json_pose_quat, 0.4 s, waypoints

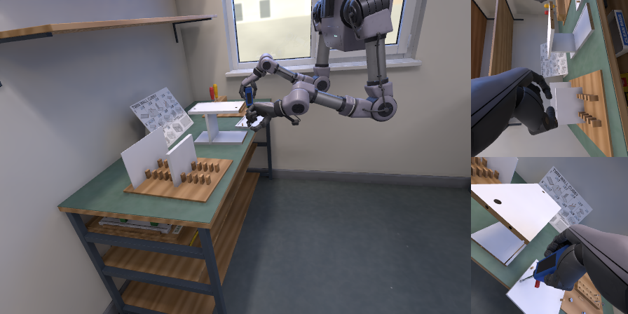R 450 -281 1004, 3 -6 -100, 99 -13 4, 33, tips 3 20 123, 22 66 124, 5 71 126, -13 75 122, -31 63 109. L 481 245 1026, 80 20 -57, -38 90 -21, 6, tips 16 -31 108, 22 -62 110, 5 -43 74, -11 -40 66, -27 -38 59. Base. Camera 503 1219 1417, 4 -88 -47, -99 1 -11
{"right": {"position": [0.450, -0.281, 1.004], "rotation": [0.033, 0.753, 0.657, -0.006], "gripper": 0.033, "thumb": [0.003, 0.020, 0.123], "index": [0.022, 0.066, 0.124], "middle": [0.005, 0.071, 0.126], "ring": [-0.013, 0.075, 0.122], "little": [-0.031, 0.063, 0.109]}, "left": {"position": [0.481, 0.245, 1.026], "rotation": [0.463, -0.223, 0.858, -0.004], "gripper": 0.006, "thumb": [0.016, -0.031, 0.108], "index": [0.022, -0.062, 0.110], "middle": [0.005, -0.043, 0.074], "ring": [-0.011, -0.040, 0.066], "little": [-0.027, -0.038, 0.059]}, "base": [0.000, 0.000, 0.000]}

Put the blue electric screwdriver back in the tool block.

{"right": {"position": [0.447, -0.280, 0.993], "rotation": [0.026, 0.753, 0.657, -0.007], "gripper": 0.019, "thumb": [0.017, 0.060, 0.109], "index": [0.020, 0.046, 0.117], "middle": [0.005, 0.057, 0.121], "ring": [-0.013, 0.069, 0.121], "little": [-0.032, 0.063, 0.109]}, "left": {"position": [0.480, 0.245, 1.026], "rotation": [0.463, -0.223, 0.858, -0.003], "gripper": 0.007}}
